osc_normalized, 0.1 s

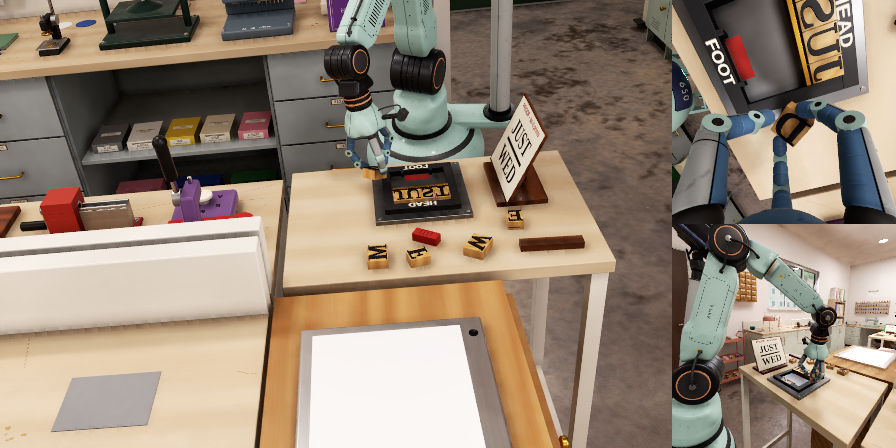R 352 -51 72, 2 19 -98, 82 -57 -9, 34, tips 0 -20 142, 26 8 145, -27 9 145. Base. Camera 1793 238 904, -80 -22 -55, -20 97 -10

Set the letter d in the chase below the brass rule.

[-0.038, 0.148, -0.001, 0.079, 0.008, -0.200, 0.72, 0.000, 0.000, 0.000, 0.000, 0.000, 0.000, 0.000, 0.000, 0.000, 0.000, 0.000, 0.000]
